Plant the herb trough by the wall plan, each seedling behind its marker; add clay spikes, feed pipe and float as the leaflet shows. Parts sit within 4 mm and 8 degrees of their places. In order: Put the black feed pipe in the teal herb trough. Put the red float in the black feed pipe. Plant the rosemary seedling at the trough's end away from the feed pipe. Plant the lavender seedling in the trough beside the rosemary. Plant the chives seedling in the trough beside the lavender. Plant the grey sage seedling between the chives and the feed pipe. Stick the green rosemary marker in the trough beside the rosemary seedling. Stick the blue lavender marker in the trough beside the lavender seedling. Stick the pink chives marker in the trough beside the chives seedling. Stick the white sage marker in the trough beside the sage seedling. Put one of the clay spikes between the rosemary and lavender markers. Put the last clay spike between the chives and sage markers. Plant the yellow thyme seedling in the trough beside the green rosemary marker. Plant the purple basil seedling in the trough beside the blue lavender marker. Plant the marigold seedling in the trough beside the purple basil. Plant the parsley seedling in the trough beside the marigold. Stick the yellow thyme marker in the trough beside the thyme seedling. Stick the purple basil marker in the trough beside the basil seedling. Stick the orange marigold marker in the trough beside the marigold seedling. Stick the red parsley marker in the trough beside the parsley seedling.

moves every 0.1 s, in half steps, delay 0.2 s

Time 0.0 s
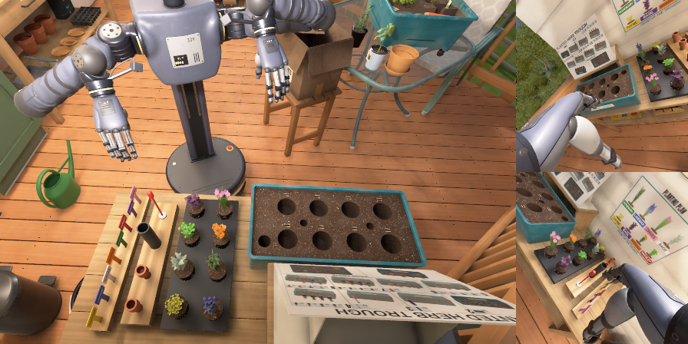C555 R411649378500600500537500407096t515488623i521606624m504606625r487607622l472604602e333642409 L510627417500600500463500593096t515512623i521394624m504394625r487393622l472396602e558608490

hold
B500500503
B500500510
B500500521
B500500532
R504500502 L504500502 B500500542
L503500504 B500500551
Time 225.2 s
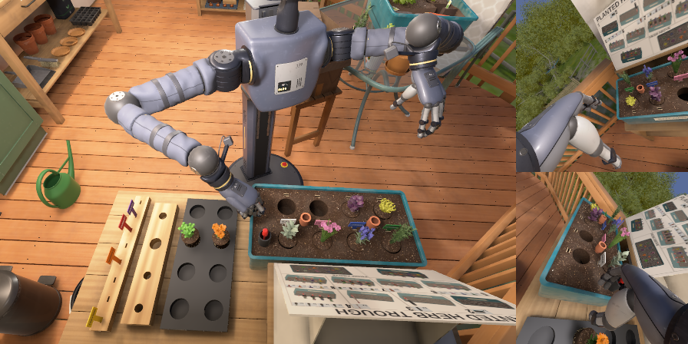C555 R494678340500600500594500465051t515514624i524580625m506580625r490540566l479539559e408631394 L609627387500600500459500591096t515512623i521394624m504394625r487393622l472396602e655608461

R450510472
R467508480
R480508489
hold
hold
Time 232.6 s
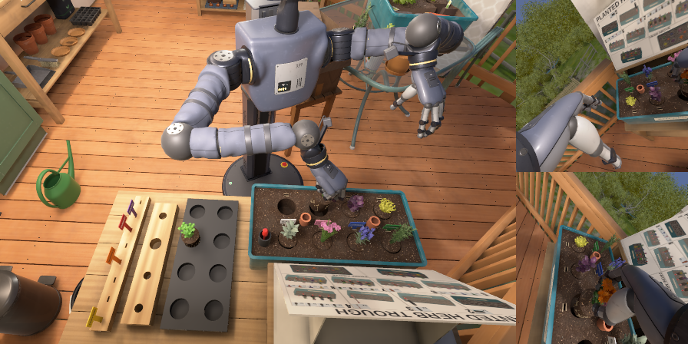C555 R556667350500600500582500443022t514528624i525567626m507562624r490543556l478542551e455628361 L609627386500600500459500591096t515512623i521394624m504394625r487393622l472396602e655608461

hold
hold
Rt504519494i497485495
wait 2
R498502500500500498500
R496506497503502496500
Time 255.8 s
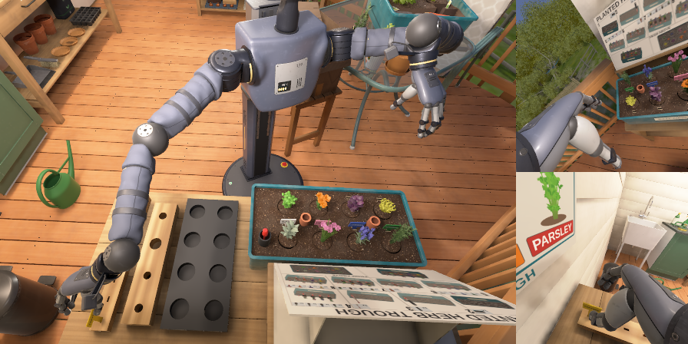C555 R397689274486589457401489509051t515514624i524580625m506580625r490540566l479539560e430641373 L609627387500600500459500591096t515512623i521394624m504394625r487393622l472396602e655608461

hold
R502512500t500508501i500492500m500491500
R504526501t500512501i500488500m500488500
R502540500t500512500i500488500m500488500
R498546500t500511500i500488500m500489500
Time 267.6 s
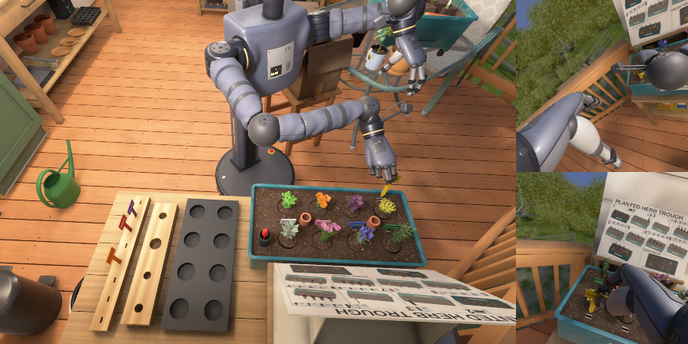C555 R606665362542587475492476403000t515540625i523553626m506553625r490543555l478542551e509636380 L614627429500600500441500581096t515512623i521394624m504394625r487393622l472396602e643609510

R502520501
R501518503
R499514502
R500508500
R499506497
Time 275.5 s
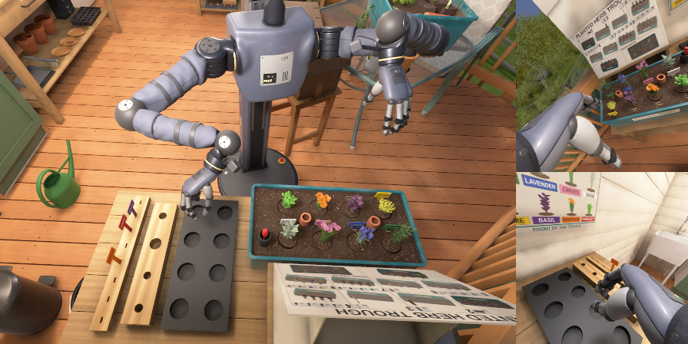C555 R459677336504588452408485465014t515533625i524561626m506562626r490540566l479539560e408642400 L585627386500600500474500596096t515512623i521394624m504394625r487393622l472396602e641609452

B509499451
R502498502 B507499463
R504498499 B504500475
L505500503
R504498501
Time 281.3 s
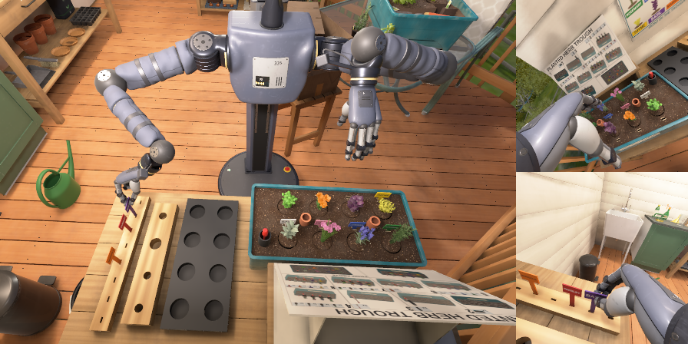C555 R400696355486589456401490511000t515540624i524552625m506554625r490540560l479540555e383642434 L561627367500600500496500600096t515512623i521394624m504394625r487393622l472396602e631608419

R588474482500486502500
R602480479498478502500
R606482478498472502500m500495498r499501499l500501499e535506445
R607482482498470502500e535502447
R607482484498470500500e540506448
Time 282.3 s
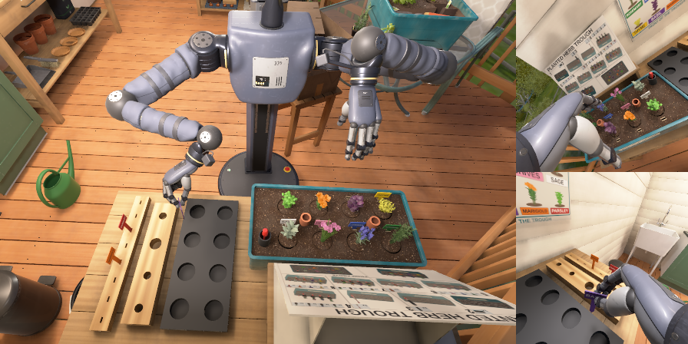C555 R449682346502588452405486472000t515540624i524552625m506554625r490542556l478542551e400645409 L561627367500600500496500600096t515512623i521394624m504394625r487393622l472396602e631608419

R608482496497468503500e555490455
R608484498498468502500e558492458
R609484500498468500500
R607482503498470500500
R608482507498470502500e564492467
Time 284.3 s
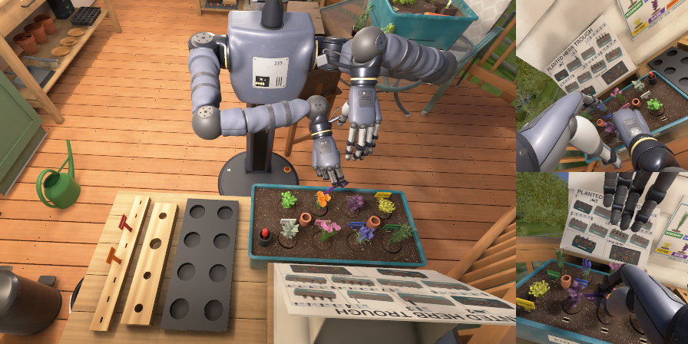C555 R568663359541587474487477404000t515540624i524552625m506554625r490543556l478542551e472632385 L561627367500600500496500600096t515512623i521394624m504394625r487393622l472396602e631608419

R526512508
R509516502
R500510500
R500504500
hold
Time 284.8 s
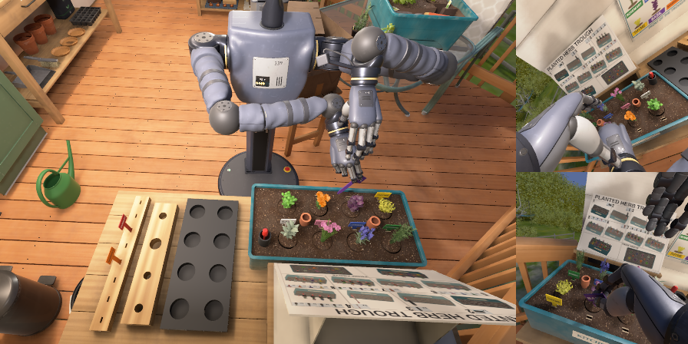C555 R580665363543587475491477403000t515540624i524552625m506554625r490543556l478542551e481632387 L561627367500600500496500600096t515512623i521394624m504394625r487393622l472396602e631608419

hold
hold
L500488500
L502472502
L511448502
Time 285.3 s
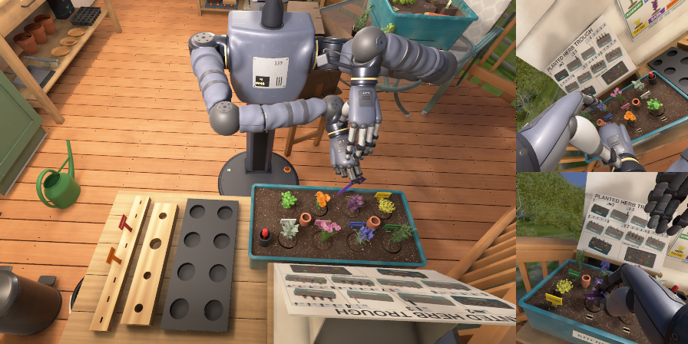C555 R580665363543587475491477403000t515540624i524552625m506554625r490543556l478542551e482632387 L561627367500600500496500600096t515512623i521394624m504394625r487393622l472396602e631608419

L521430503
L539422510
L557430516
L579448521
L596466526e543510556
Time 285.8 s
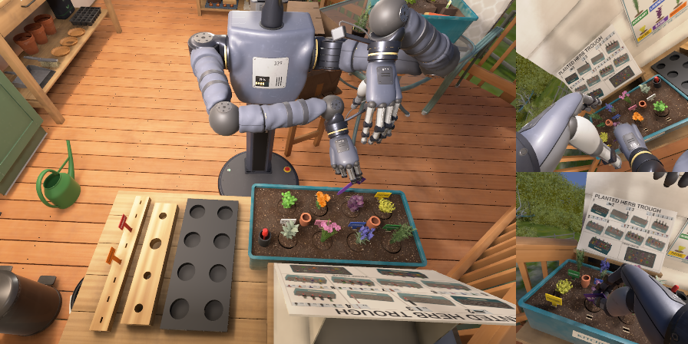C555 R580665363543587475491477403000t515540624i524552625m506554625r490543556l478542551e482632387 L568610368500600500496500600096t515512623i521394624m504394625r487393622l472396602e630603421

L605480528e547518563
L605488530
L599492529
L588494526
L572494521
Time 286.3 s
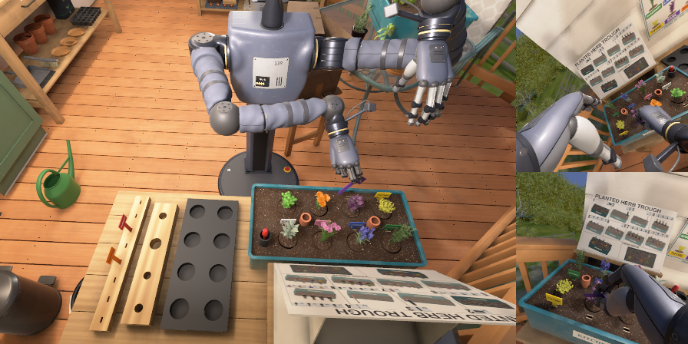C555 R580665363543587475491477403000t515540624i524552625m506554625r490543556l478542551e482632387 L595603376500600500496500600096t515512623i521394624m504394625r487393622l472396602e641606435

L557496516
L539496510
L524498505
L509498504
hold
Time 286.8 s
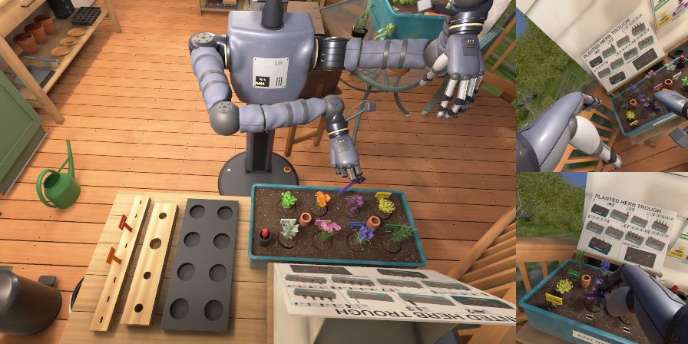C555 R580665363543587475491477403000t515540624i524552625m506554625r490543556l478542551e482632387 L611602380500600500496500600096t515512623i521394624m504394625r487393622l472396602e647612445

L498500500
hold
hold
hold
R498488500
R497478503
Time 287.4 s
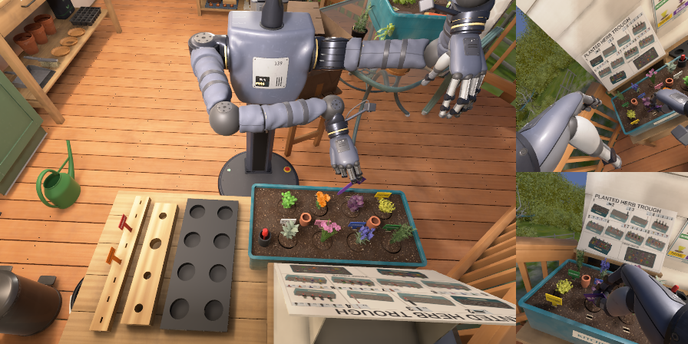C555 R580665363543587475491477403000t515540624i524552625m506554625r490543556l478542551e482632387 L612602380500600500496500600096t515512623i521394624m504394625r487393622l472396602e647612446

R486472509
R469474519
R448486532e457490489
R429500540e444496488
R417508541t504513495i498493497e436500490
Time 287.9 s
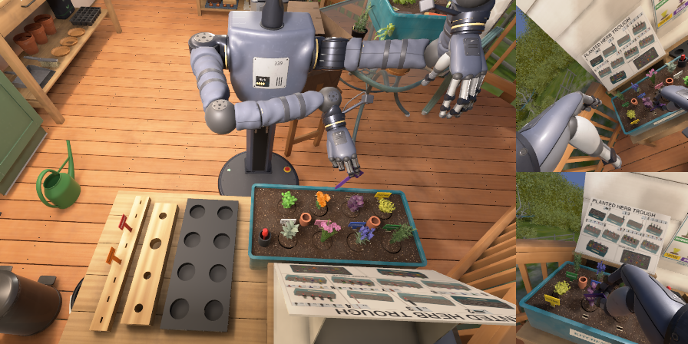C555 R575660366543587475491477403000t515540624i524552625m506554625r490543556l478542551e479630386 L612602380500600500496500600096t515512623i521394624m504394625r487393622l472396602e647612446

R410512537e426508490
R405512525e417508494
R405512515e407506498
R404514503e405504505
R404512491
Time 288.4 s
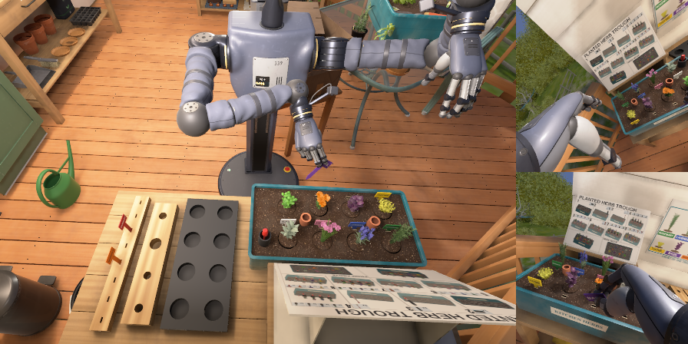C555 R552662375543587475491476403000t516541624i524553625m506554625r490543556l478542551e460630383 L612602380500600500496500600096t515512623i521394624m504394625r487393622l472396602e647612446

R405510478 L500500500
R409510469
R418512465e403504534
R431512466e418502535
R451516474e439506528
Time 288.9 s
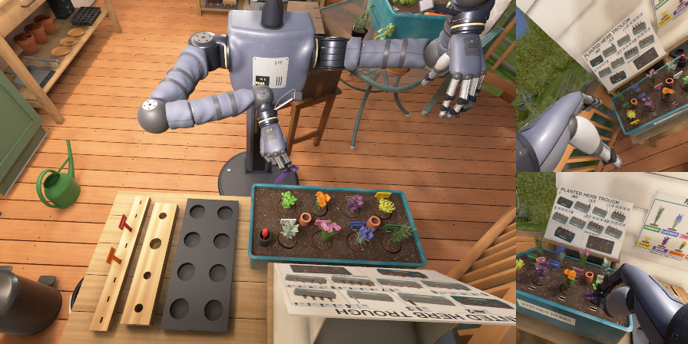C555 R526665370543587475491477403000t516541624i524553625m506554625r490543556l478542551e432633388 L612602380500600500496500600096t515512623i521394624m504394625r487393622l472396602e647612446

R469524482
R486524491
R495518497
R500510500
hold
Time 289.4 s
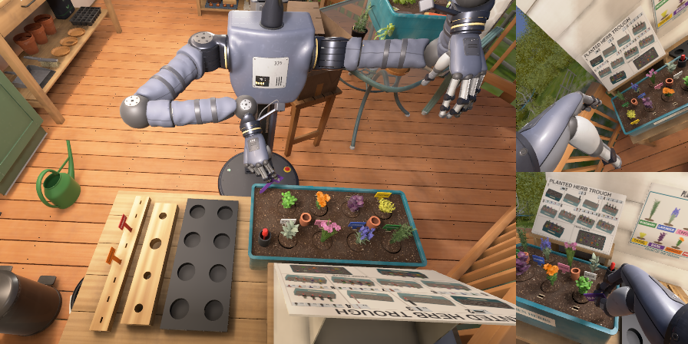C555 R517670365543587475491477403000t516541624i524553625m506554625r490543556l478542551e418635394 L612602380500600500496500600096t515512623i521394624m504394625r487393622l472396602e647612446

hold
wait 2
R490504500
R482506500
R480504500
R482502502
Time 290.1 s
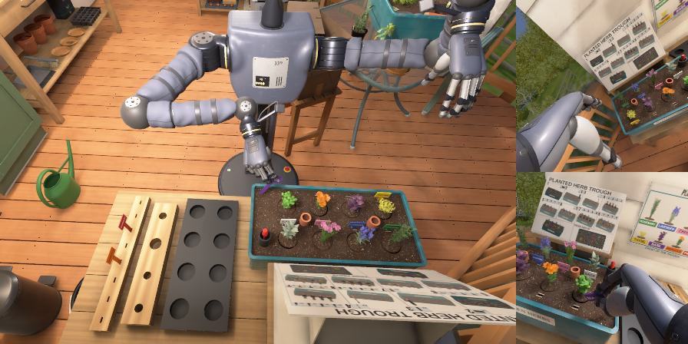C555 R516671365543587475491477403000t516541624i524553625m506554625r490543556l478542551e417636395 L612602380500600500496500600096t515512623i521394624m504394625r487393622l472396602e647612446

R484496500
R483492498
R483492498
R481494498t502512496i498493498m500494497
R481494498
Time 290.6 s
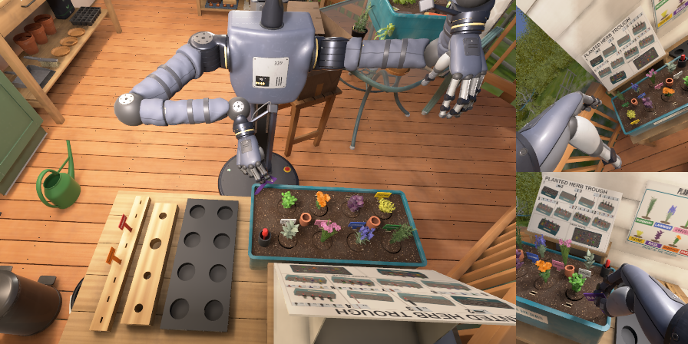C555 R511671365543587475491477403000t516541624i524553625m506554625r490543556l478542551e411636398 L612602380500600500496500600096t515512623i521394624m504394625r487393622l472396602e647612446

R481496498e478486513
R481496498e483490514
R481496498e483496514
R481498498
R481500496
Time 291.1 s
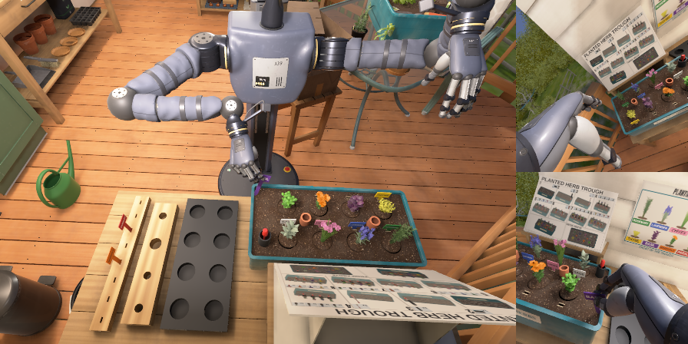C555 R506669364543587475491477403000t516540624i524552626m507554625r490543556l478542551e406635402 L612602380500600500496500600096t515512623i521394624m504394625r487393622l472396602e647612446

R483500496
R483502498
hold
hold
R508498500
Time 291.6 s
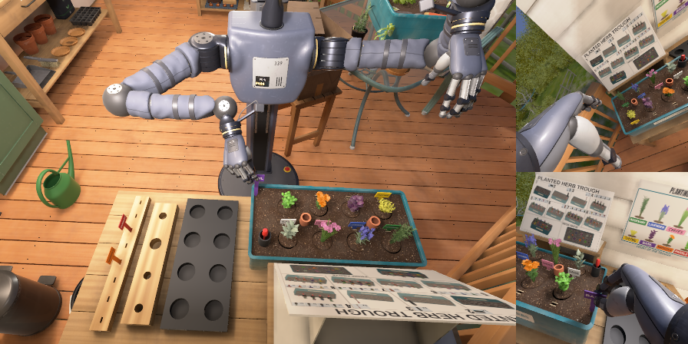C555 R501669363543587475491477403000t516540624i524552626m507554625r490543556l478542551e402634406 L612602380500600500496500600096t515512623i521394624m504394625r487393622l472396602e647612446

R514494499
R512494499
hold
R500500500
Rt501513495
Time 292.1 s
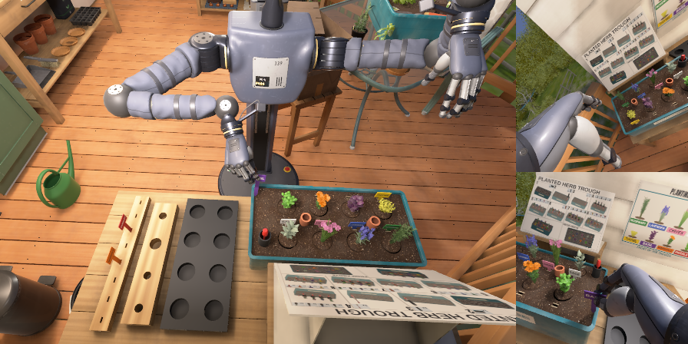C555 R503669363543587475491477403000t516540624i524552626m507554625r490543556l478542551e404634404 L612602380500600500496500600096t515512623i521394624m504394625r487393622l472396602e647612446

hold
hold
R502490502
R506478501
R513468503
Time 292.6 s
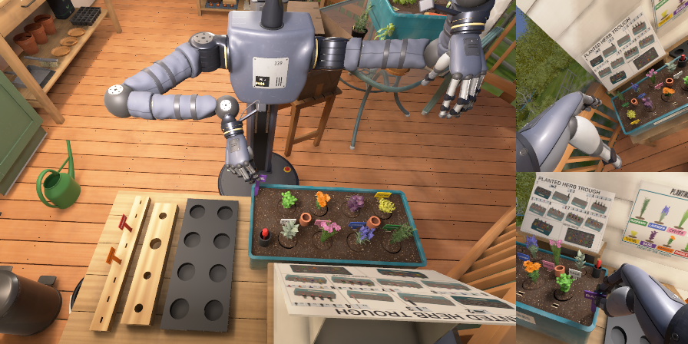C555 R503669363543587475491477403000t516540624i524553626m507554625r490543556l478542551e404634404 L612602380500600500496500600096t515512623i521394624m504394625r487393622l472396602e647612446

R521464510e520474481
R541470519e542476468
R562484529502500498500e562484455
R580494535
R592498535502500498500
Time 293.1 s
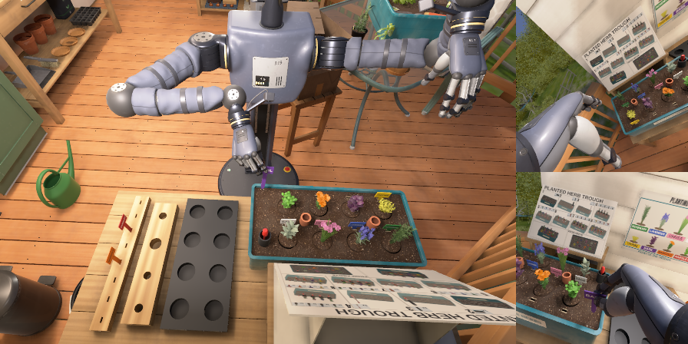C555 R510661366543587475491477403000t516540624i524553626m507554625r490543556l478542551e409629400 L611602380500600500496500600096t515512623i521394624m504394625r487393622l472396602e647612446

R597502530502500498500
R599502523502500498500e614502460
R600500515501500496500e610498471
R601500504501500496500e604500481
R599502494503500495500e596504489
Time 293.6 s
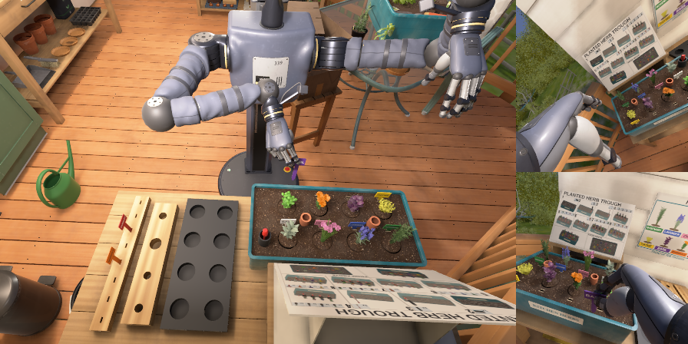C555 R536661374545586477491479403000t516540624i524553626m507554625r490543556l478542551e437629386 L612602380500600500496500600096t515512623i521394624m504394625r487393622l472396602e647612446

R597500486e593504496
R597500476501500496500e586500501
R593500469501500496500e579504505
R582500465t500513495m499495498e565506508
R570502466501500496500e557502510
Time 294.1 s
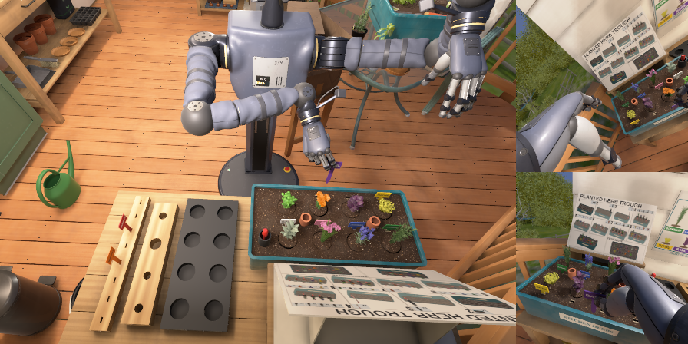C555 R564661370548585478489481402000t516540624i524553626m507554625r490543556l478542551e463629384 L612602380500600500496500600096t515512623i521394624m504394625r487393622l472396602e647612446

R555508469
R538514477
R520516487
R505514495
R498510498
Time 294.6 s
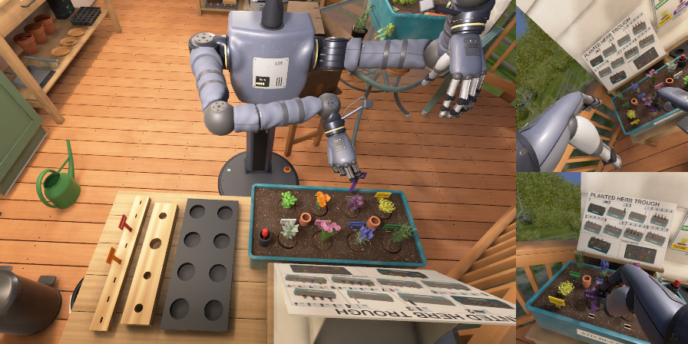C555 R580663363549584479489482402000t515540624i524553626m506554625r490543556l478542551e478631386 L612602380500600500496500600096t515512623i521394624m504394625r487393622l472396602e647612446

hold
hold
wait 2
R500506500500502500500
R500512502
R501516504
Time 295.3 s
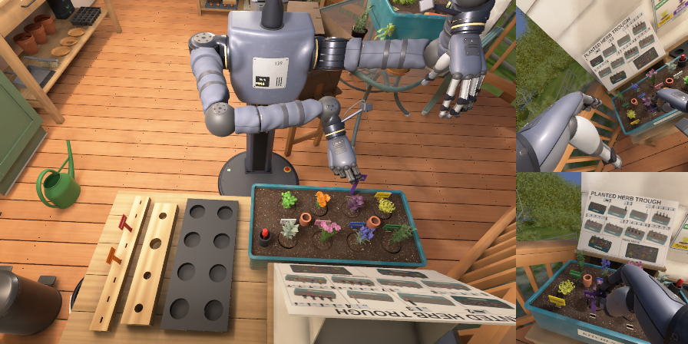C555 R580665363550584479489482402000t515540624i524553626m506554625r490543556l478542551e479633386 L612602380500600500496500600096t515512623i521394624m504394625r487393622l472396602e647612446

R501518504
R500514500
R500508498
R499506496
R500506498
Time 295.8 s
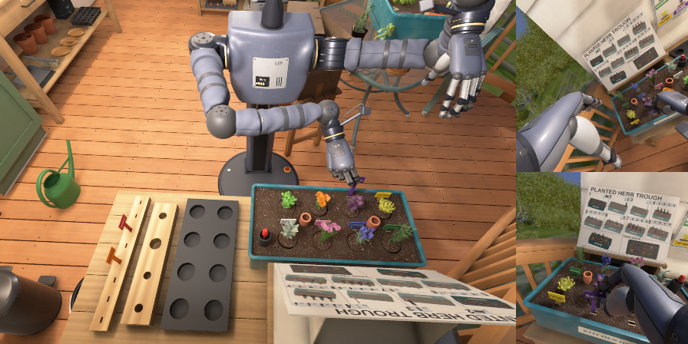C555 R580669363550584479488482402000t515540624i524553626m506554625r490543556l478542551e479635386 L612602380500600500496500600096t515512623i521394624m504394625r487393622l472396602e647612446

R500508498
R500508498
R498504500
hold
hold
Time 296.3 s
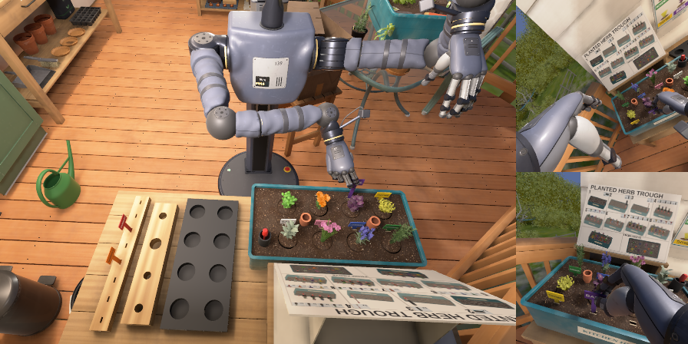C555 R580671363549584478488482402000t515540624i524553626m506554625r490543556l478542551e479636386 L612602380500600500496500600096t515512623i521394624m504394625r487393622l472396602e647612446

hold
R500506498
R499514496e500500500
R501522494498502500500e502506502
R500528492496502501500e503526503
R500534492494504501500t500512496e501544506
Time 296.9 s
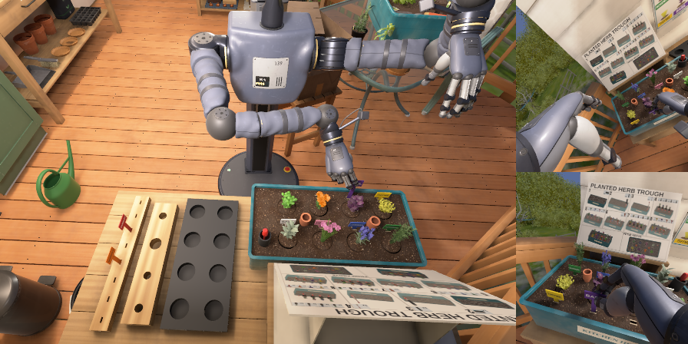C555 R580673362549584479488482402000t515540624i524553626m506554625r490543556l478542551e479637386 L612602380500600500496500600096t515512623i521394624m504394625r487393622l472396602e647612446

R498536492494504501500e506540507
R499532496496502501500e501532506
R500526498496502499500e501528506
R500520500e501526506
R500514500e501524506
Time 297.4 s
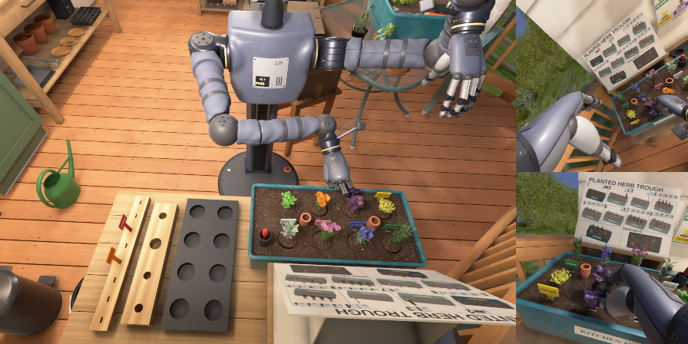C555 R580681360548584474486478403000t515540624i524553626m506554625r490543556l478542551e480645388 L612602380500600500496500600096t515512623i521394624m504394625r487393622l472396602e647612446

Re501516504
hold
hold
hold
Rt500509497i499494498m500497498
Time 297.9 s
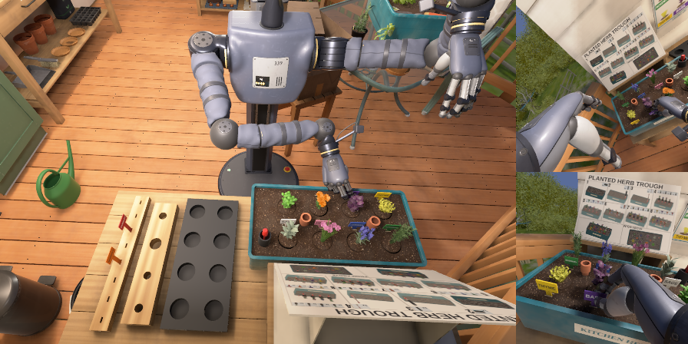C555 R580684360548583472485477404000t515540624i524553626m506554625r490543556l478542551e480650389 L612602380500600500496500600096t515512623i521394624m504394625r487393622l472396602e647612446

Rt500503499i500498499m500499499
Rt500499500i500501500m500501500
Rt500498500i500502500m500502500
Rt500497500i500503500m500503500
Rt500496500i500504500m500504500
Rt500494500i499507500m500505500r500498503l500498504
Rr500499503l500499503
